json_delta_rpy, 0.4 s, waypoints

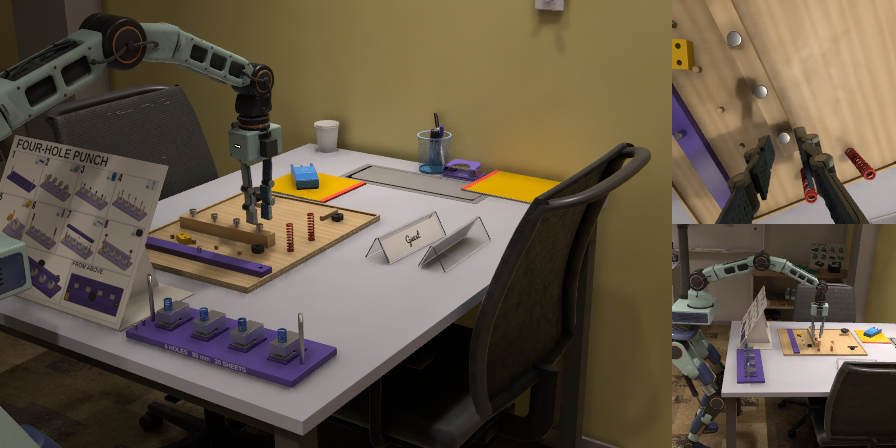R 700 -26 81, 0 0 -100, 100 -8 0, 28. Base. Camera -712 -1403 762, 72 60 -34, 63 -78 -2

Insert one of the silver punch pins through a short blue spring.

{"arm": {"position": {"x": -0.4, "y": -0.8, "z": -17.5}, "rotation": {"roll": 0.0, "pitch": 0.1, "yaw": 0.0}}, "base": {"forward": 0.0, "left": -0.1, "turn_left": 0.0}}
